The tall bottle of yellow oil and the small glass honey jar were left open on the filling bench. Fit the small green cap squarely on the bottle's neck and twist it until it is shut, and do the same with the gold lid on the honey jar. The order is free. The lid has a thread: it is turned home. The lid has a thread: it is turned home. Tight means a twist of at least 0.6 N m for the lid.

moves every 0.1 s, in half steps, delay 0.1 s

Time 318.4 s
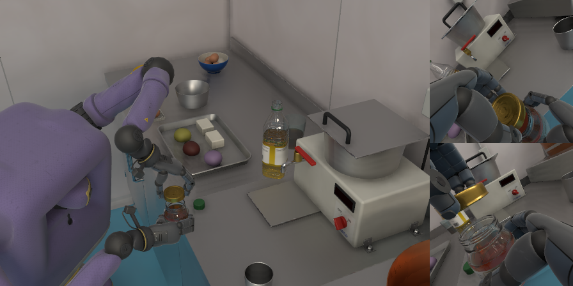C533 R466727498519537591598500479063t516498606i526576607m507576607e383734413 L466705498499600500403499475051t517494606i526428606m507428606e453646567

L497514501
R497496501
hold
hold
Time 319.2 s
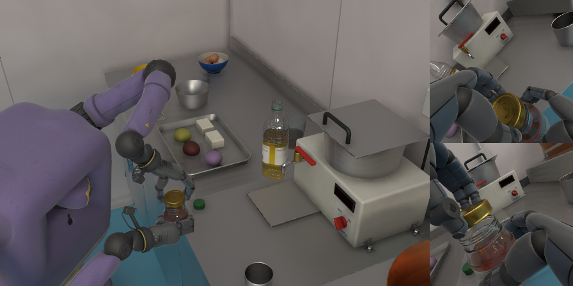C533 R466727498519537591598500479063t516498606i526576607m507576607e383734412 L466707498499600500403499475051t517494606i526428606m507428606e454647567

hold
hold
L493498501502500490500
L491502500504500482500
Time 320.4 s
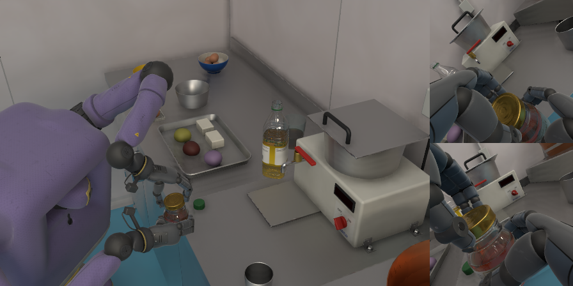C533 R466727498519537591598500479063t516498606i526576607m507576607e383734413 L466709499513599503404514476051t517494606i526428606m507428606e453646563

L507498503499500502500
L507498503499498506500
L505498503498498510500
L505498503497500512500
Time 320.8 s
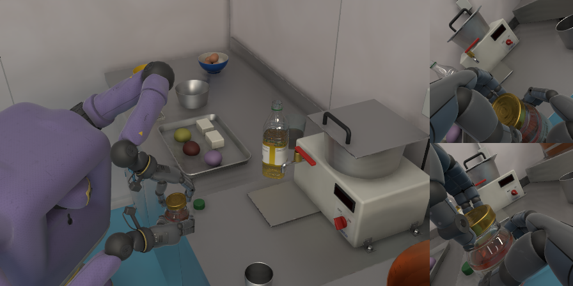C533 R466727498519537591598500479063t518498606i526577607m507577607e383734413 L467710499509600502404509475051t517495606i526429606m507429606e454647564

L503500504496500514500
L501502503496500514500
L497502501
L494504499498500504500
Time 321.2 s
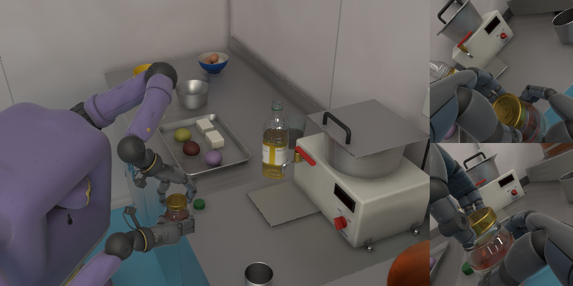C533 R466727498519537591598500479063t518498606i526576607m507577607e383734413 L467710499500600500403500475051t517495606i526429606m507429606e455649567

R496494500 L494506499
L496504500
hold
hold
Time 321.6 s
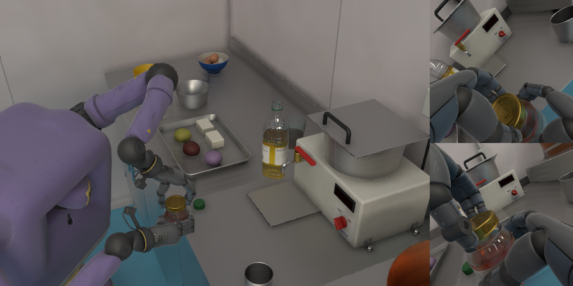C533 R466727498519537591598500479063t517498606i526576607m507576607e383734413 L466712499499600499403499475051t517495606i526429606m507429606e456650567

L499500502501520498500e500498513
L499500502500542500500
L498500504500566500500
L499500502500584500500e515522576
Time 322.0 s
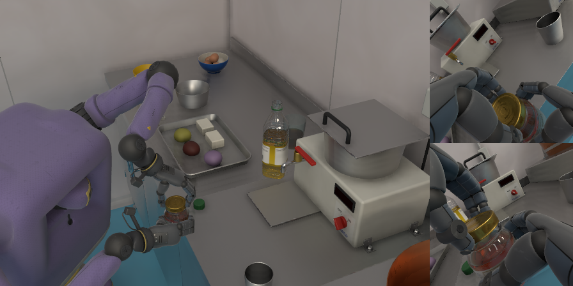C533 R466728498519537591598500479063t517498606i526576607m507577607e383734413 L466712499500600500400500504051t518495606i526429606m507429606e456651574

L499500502500594500500t500466493
L499500502500594500500
L499500502498590499500e508538568
L499500502498584499500e501526554
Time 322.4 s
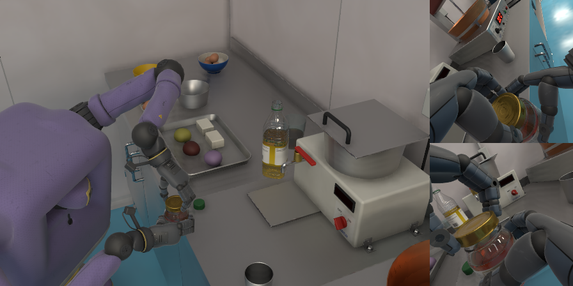C533 R466727498519537591598500479063t517498606i526576607m507576607e383734413 L467712499500600500420500560051t518495606i526429606m507429606e459656587

L499500502500578500500
L500500500500572500500
L500500500499570502500
L499498502500570500500e516554503
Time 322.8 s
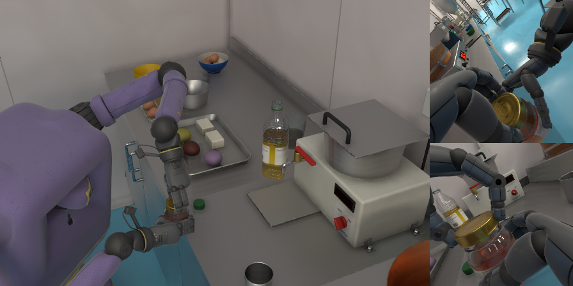C533 R466727498519537591598500479063t517498606i526576607m507576607e383734413 L467712499500600500471500596051t518495606i526428606m507428606e460664596

L499498502500572500500
L499500502500576500500
Rt500531499 L500502500500578500500
L500500500500582500500
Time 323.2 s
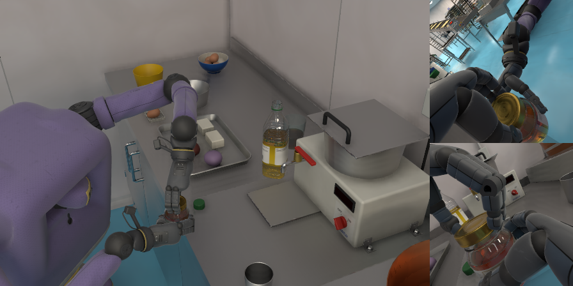C533 R466727498519537591598500479063t517498606i526576607m507577607e383734413 L467712499500600500526500597051t518494606i526428606m507428606e463674593

L500498500500588500500
L500498500500594500500e512522424
L500498500498596499500t499467494
L500498500498594499500
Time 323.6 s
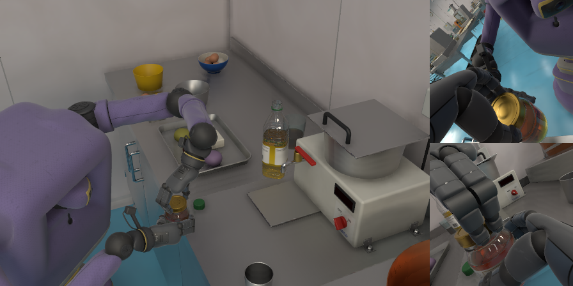C533 R466727498520537591598500479063t517498606i526577607m507577607e383734413 L467712498499600499581501559051t518494606i526428606m507428606e466680578

L499498502501578498500e497504421
L499498502501556498500t499474496i500519496m500511499
L499498502501530498500t500490500i500507499m500504500
Lt501501500i500499500m500499500
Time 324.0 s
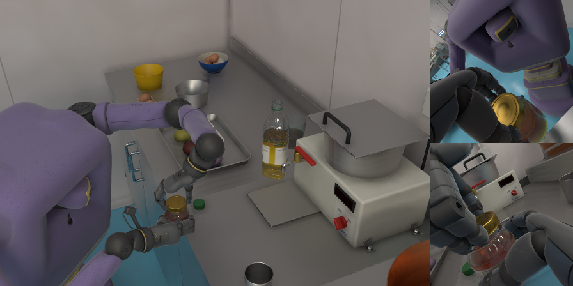C533 R466727498520537591598500479063t517498606i526577607m507577607e383734413 L467712498499600500598501521051t517494606i526427606m507427606e466680568

Lt501503500i500497500m500497500
Lt500505500i500496500m500496500
Lt500515499i500486500m500487500
L499498502500496500500t499513499i500484499m500485499
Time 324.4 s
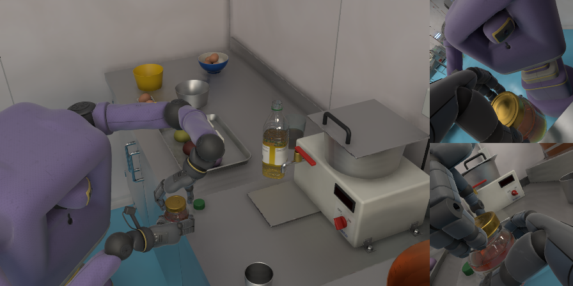C533 R466727498519537591598500479063t516498606i526576607m507576607e383734413 L467712498500600500598500520065t517501606i526420607m507420607e466680567

L497498501500480500500t500508499i500487499m500488499
L493498501500458500500t500501500i500498500m500498500
L493498501500432500500e503494559
L496498500500410500500i500503501m500503501
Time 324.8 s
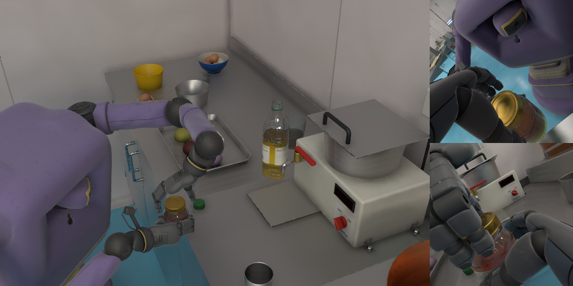C533 R466727498519537591598500479063t516498606i526576607m507576607e383734413 L466713498500600500591500541082t517509605i526410606m507410606e466681571

L497496501500402500500t500499500
L497498501500402500500i500501500m500501500e490476573
L498498499500410500500e484460561
L498496499500420500500
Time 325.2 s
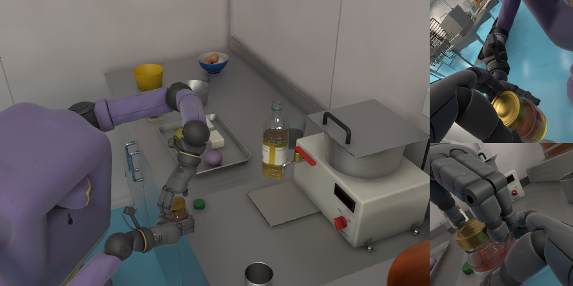C533 R466727498519537591598500479063t515498606i526576607m507576607e383734413 L467713498500600500534500594079t517507605i526412607m507412607e464674591

L498496499500424500500e484454525
Rt503531499 L498498499499426502500
L500498500499430502500
L498498499500430500500
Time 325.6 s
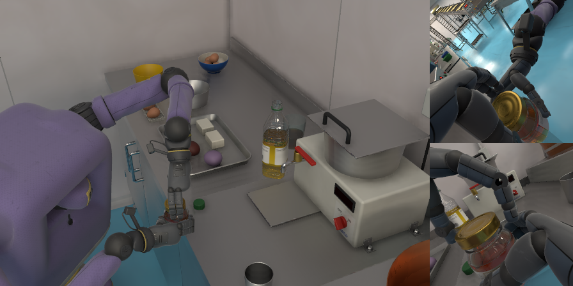C533 R466727498519537591598500479063t516498606i526576607m507576607e383734412 L467713498500600500480500598079t517507605i526412606m507412606e460665596

L498498499500430500500
L498496499500428500500e504494478
L499496502500430500500t499493500i500505500m500505500e512512470
L499498502500438500500
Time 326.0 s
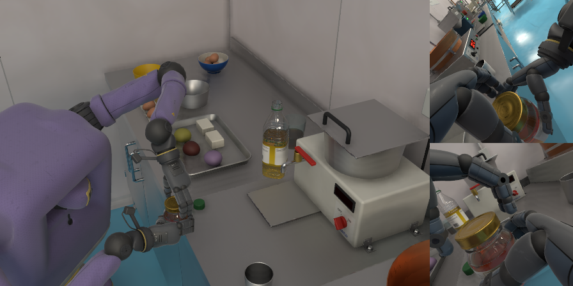C533 R466727498519537591598500479063t516498606i526576607m507576607e383734413 L467712499500600500434500575077t517506605i526413606m507413606e460662592

L497498501500452500500t500493500i500505500m500505500
L498496499500474500500t500494500i500505500m500505500
Lt500493500i500505500m500505500
Lt500498500i500505500m500505500
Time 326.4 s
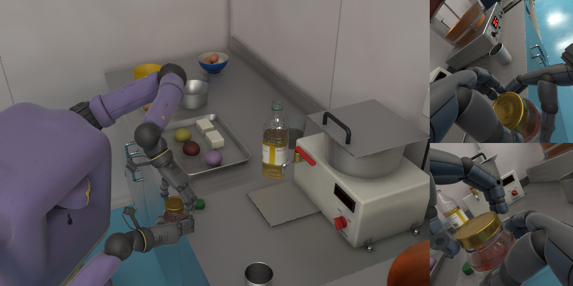C533 R466727498519537591598500479063t517498606i526576607m507576607e383734413 L467712498500600500419500558063t517499605i526420606m507420606e460660588

L497498501500500500500i500505500m500505500
Li500505500m500505500
Li500505500m500505500
Li500505500m500505500
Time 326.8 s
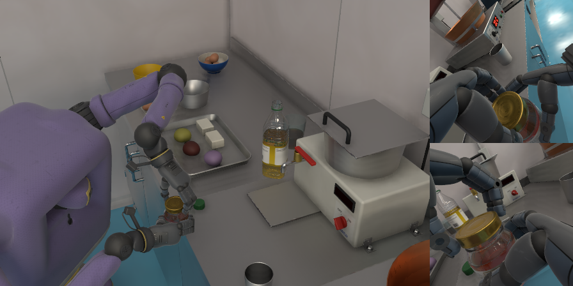C533 R466727498519537591598500479063t517498606i526576607m507576607e383734413 L467712498500600500419500558057t517499605i526426606m507426606e460660588

Li500505500m500505500
Li500499500m500505500
Li500499500m500505500
Lm500505500
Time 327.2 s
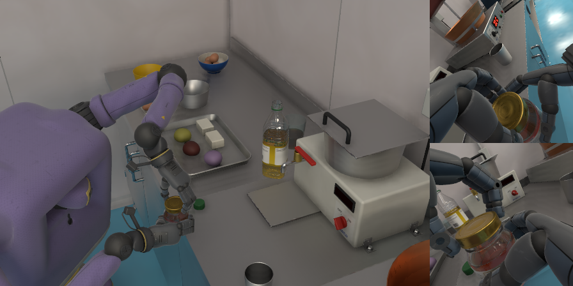C533 R466727498519537591598500479063t516498606i526576607m507576607e383734413 L467712498500600500419500558056t517499605i526428607m507428607e460660588

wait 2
Lt500496501i500501500m500501500
Lt501483500i500510498m500505499
L496498500t502471498i500518496m500510498
Lt502465495i500523494m500513498
Lm500512498
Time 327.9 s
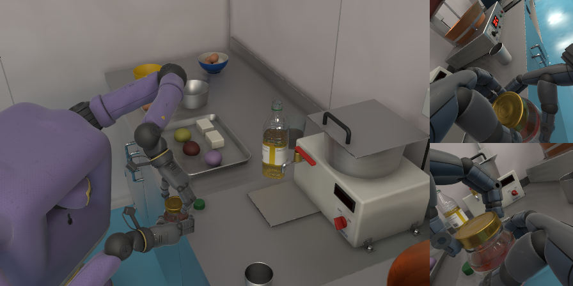C533 R466727498519537591598500479063t516498606i526576607m507576607e383734413 L467713498500600500419500558052t515496605i526429606m507429606e460660588

Lt504466495i500523494m500512498
Lm500512498
L498498499500522500500t506467495
L496498498500552500500
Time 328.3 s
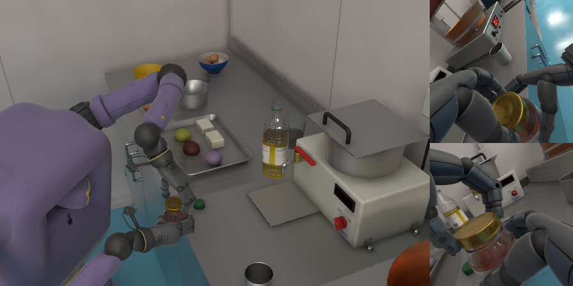C533 R466727498520537591598500479063t516498606i526576607m507576607e383734413 L467713498500600500420500560051t514496605i526429606m507429606e460660588

L497498501500570500500
Rt504531500i500477496 L497498501498574499500
L496498500498574499500
L496498500500574500500t507467495e506526505
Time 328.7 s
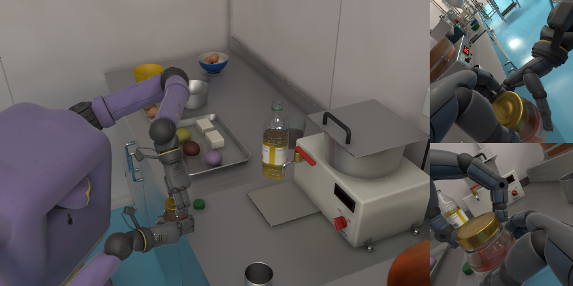C533 R466727498520537591598500479063t516497606i526576607m507576607e383734413 L467713498500600500466500594051t514496605i526429606m507429606e461668596

L496496500500552500500
L496496500498524499500
hold
hold
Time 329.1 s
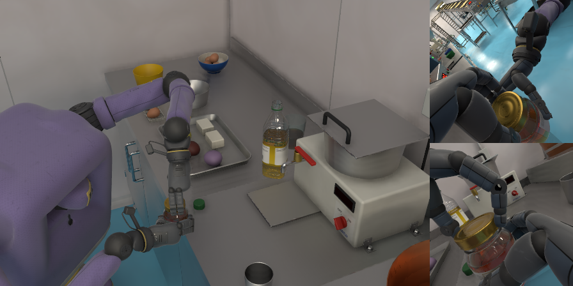C533 R466727498520537591598499479063t517497606i526575607m507575607e383734413 L467713498500600499489501599051t515496606i526429606m507429606e462670596

L497498501503506499500
L497498501503530499500
L496498500500554500500
L495500502500566500500
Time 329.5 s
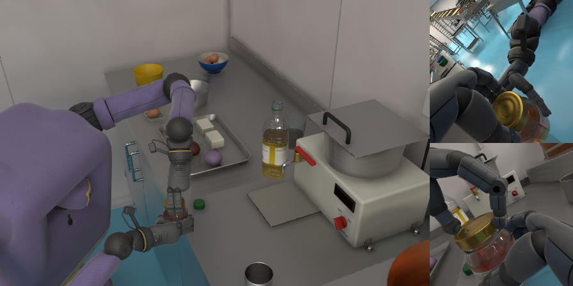C533 R466727498520537591598499479063t517497606i526575607m507575607e383734413 L467713498500600500504500600051t515496606i526429607m507429606e462672595

L495498502500566500500
L495496502500544500500
hold
hold
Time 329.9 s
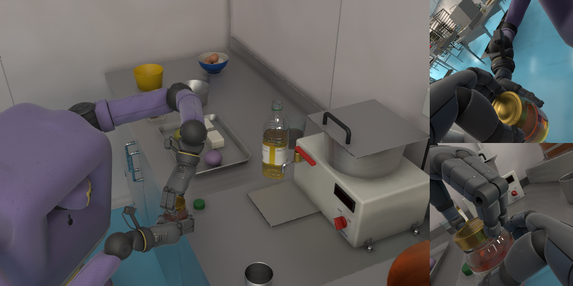C533 R466727498520537591598499479063t518497606i526575607m507575607e383735413 L467713498499600499539501592051t521496606i526429607m507429607e465678590

hold
L497498501501526498500t499467495e503502479
Rt501533499i500479496m500489499 L497498501501550498500
L497498501500558500500t497467495
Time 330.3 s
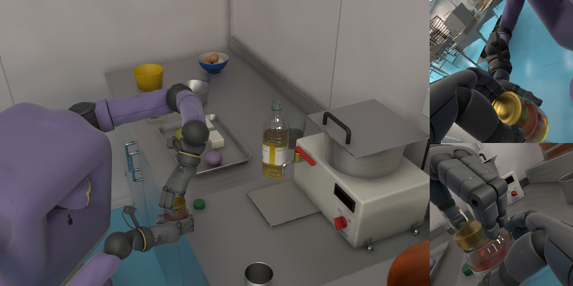C533 R466727498521537591598499478063t519497606i526575607m507575607e383735413 L466713498500600499555501584051t522496606i526429607m507429607e465679587

L496498503500556500500
L496496503501538498500t494467494i500522494
hold
Lt492467494i500523494
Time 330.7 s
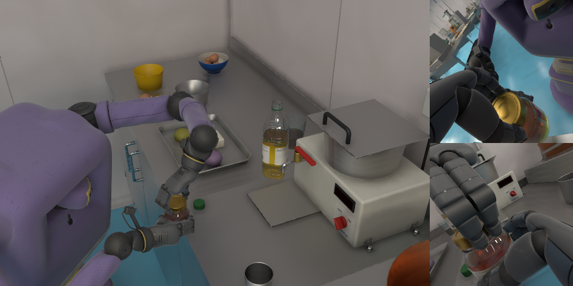C533 R466727498521537591597500478061t519498606i526575607m507575607e383735413 L466713498500600500574500568051t523496606i526429607m507429607e466681581

Rt498531499i500478496
L497498501500504500500
L497498501500514500500t491467494m501513498
L497496501500526500500
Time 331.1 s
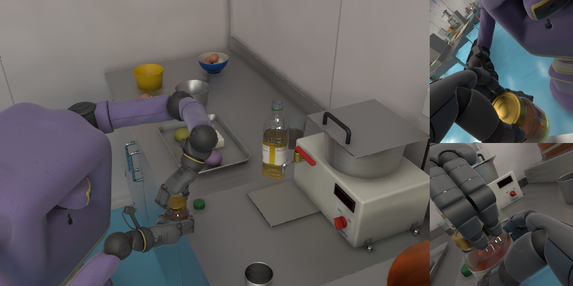C533 R466727498521537591597500477061t519498606i526575607m507575607e383735413 L466713498500600500575500566051t523496606i526429607m507429607e466681580

L497496501500530500500t490467494m501513498e500500471
Rt497531499 L496498500500528500500
L498496499498520499500
Lt489468494m501513498
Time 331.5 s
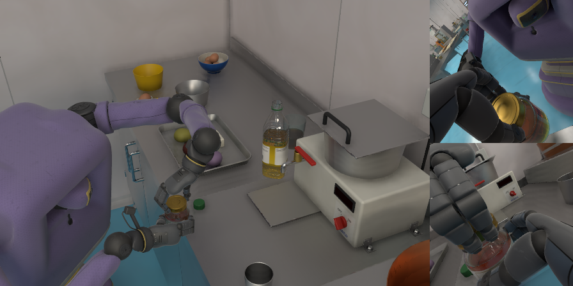C533 R466727498521537591597500477061t519498606i526575607m507575607e383735413 L466713498499600500585500553050t522495606i526429607m507429607e466681577

hold
Rt496530499 L497498501t488468494m501513498
Lm501513498
L499498502500506500500t487468493m501512497
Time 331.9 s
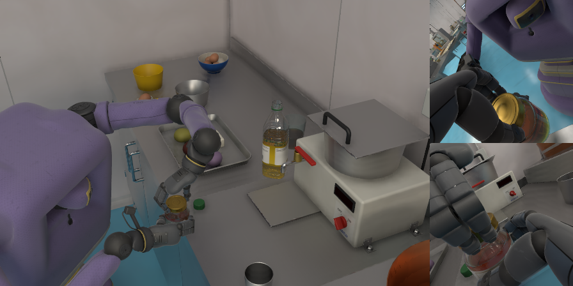C533 R466727498521537591597500477061t519498606i526575607m507575607e383735413 L466713498500600500586500552050t522495606i526429607m507429607e466681576

L500496500500520500500m501512497
Rt495530499 L498496499500534500500t486468493m501513497
L498498499500540500500m501513497
L497498501500542500500m502513497e495496458
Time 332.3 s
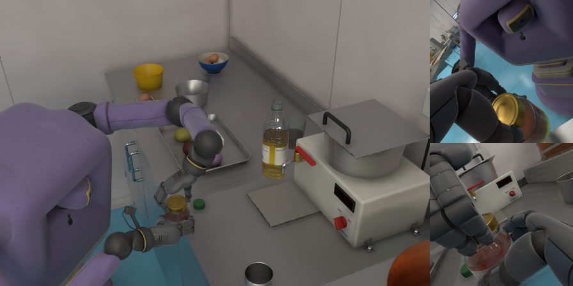C533 R466727497521537591597500477061t518499606i526575607m507575607e383735413 L466713498499600500594501535050t520495606i526429607m507429607e466682571

L497496501498528499500m502513497
Lt486467493m502513497
Lm502513498
Rt494530499 L498498499500506500500i501523494m502513498
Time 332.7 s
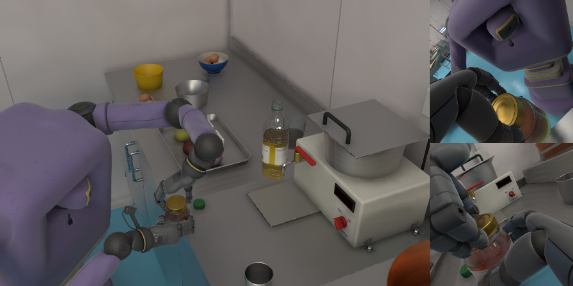C533 R466727497522537590597500476061t518499606i526575607m507575607e383735413 L466713499500600500597500526050t520495606i526429607m507429607e466681569

Lt485467493i501523494m502513498
Lt491474496i501518496m501510498
Lt496492500i500506499m501503500
L497496501500502500500t500501500i500499500m500499500
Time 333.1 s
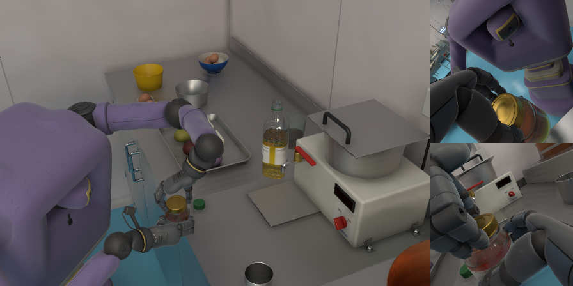C533 R466727497522537590597500476061t517499606i526575607m507575607e383735413 L466713498500600500597500526051t521496606i526428607m507428607e466681569

L497496501500498500500t499503500i500497500m500497500
L499496502500494500500t498505500i500496500m500496500
L500496500500490500500t498514499i500484499m500486500
Rt501529499m501487498 L500494500500486500500t497510500i500484499
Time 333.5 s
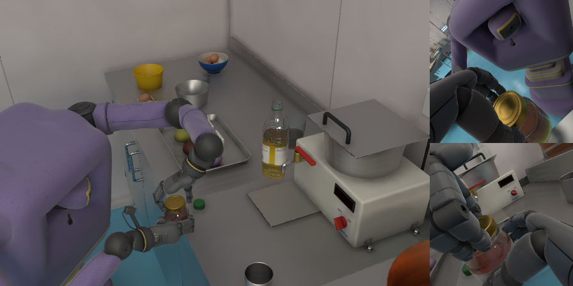C533 R466727498519537591598500479061t511500606i526576607m507576607e383734413 L466713498499600500595501530065t520502606i526421607m507421607e466681570

L499486502500480500500i500485498
Rt505529499i500477495 L496476503500474500500t498503499i500493499m500494499
L497462505500468500500t499503499m500497500
R503496504t507529499 L499450511499462502500i500498500
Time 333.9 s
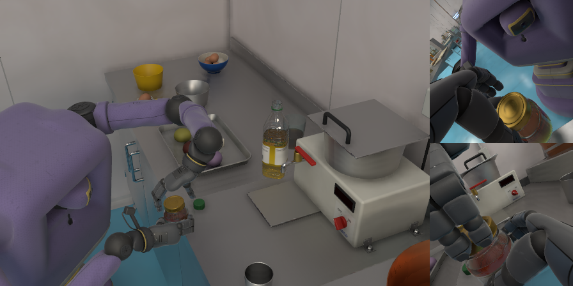C533 R466727498519537591598500479061t511499606i526575607m507575607e383734413 L466708499499600500588501547082t517510605i526409606m507409606e466679574

R515496511 L506448529496458509500
R528498520 L514456551494458517500e495494573
R546500533t506530500i500478496m500489499 L522466575491462524500e490504588
R558500541 L528474591488464530500
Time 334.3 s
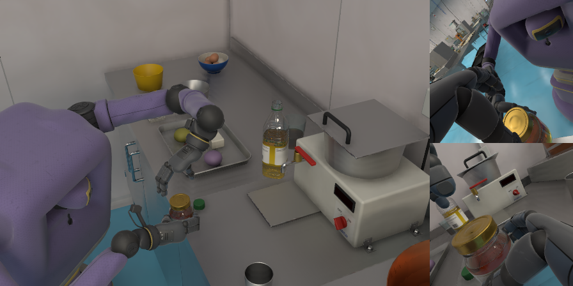C533 R473728502519537591598500479061t513499606i526575607m507575607e388733418 L469699509488599494569512572082t517512604i526408607m507408607e464677591

R567502545 L530480600487466532500
R571504547 L528482604486466533500
R571502547500500500500 L528480604485466533500
R567500545 L529480602486466531500e458518584
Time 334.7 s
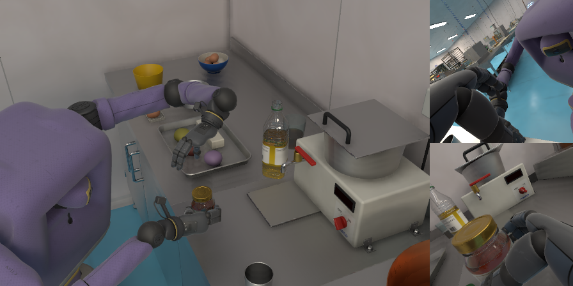C533 R488730513519537591598500480061t514498606i526575607m507575607e400728430 L476695531468592477541535584082t517512604i526408607m507408607e458684613

R559502539t506531500 L527482601487466532500e456512574
R547508531e537462548 L527482601486466533500e456516565
R530510521e526464534 L527480601486466533500e455514558
R517514510e517476521 L527482599487466532500e456510550
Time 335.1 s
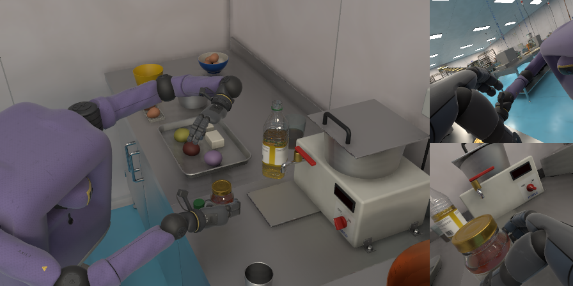C533 R499732520519537591598500480061t516499606i526575607m507575607e407722439 L482692551457581460512549586082t517512604i526408607m507408607e449686626

R505514503e510486511 L525484593488468530500
R498514499e505494504 L524486586489470528500
R495508497e504494502 L525488574487472527500
R495504497 L530494563487472527500
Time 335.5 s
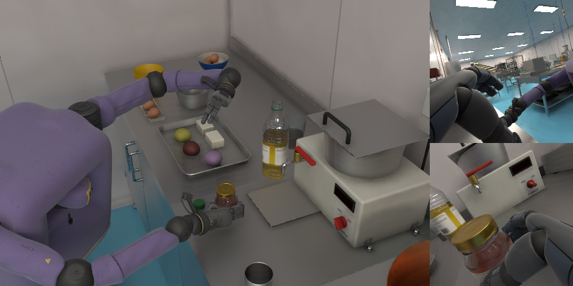C533 R501736521519537591598500479061t516499606i526575607m507575607e409719442 L488688571452566442479556580082t517512604i526408607m507408607e439688636

R496500498 L536502555489472528500
L547508546488468530500
R496500500t503523500i500483497m500492499 L558516541486464533500
Rt501508501i500494500m500497500e504490500 L563520536485462537500
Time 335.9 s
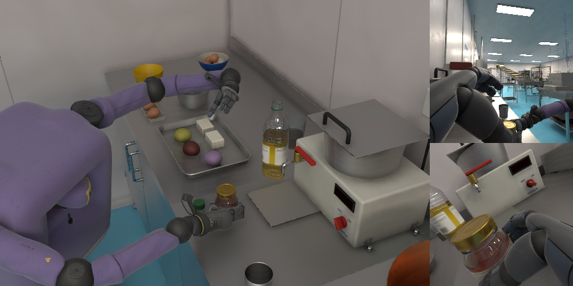C533 R501736521519537591598499479061t518498606i526575607m507575607e409719442 L500690583456546423445554563082t517512604i526408607m507408607e436696638

R494498499t499499500i500501500m500501500 L564522532485460537500
Rt499497500i500503500m500504500 L565522531483460536500
Rt499496500i500505500m500505500 L566522529483462536500
Rt500486494i500523496m500522496 L566522529485462537500e504534486
